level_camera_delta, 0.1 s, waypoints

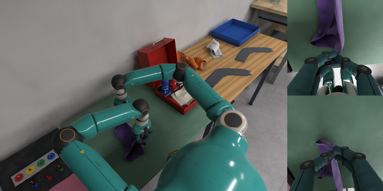R -129 831 692, 0 100 -1, 84 0 54, 0, tips 0 -11 146, 12 4 147, -12 6 147. L -25 825 527, 1 100 0, 84 0 55, 0, tips 0 9 144, 12 -3 146, -12 4 143. Base. Camera 948, -2 70 71, 100 2 0

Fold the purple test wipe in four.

R500469524500526500500t500518492i500488494m500487494 L462469501500526500500t500489495i500511495m500503499
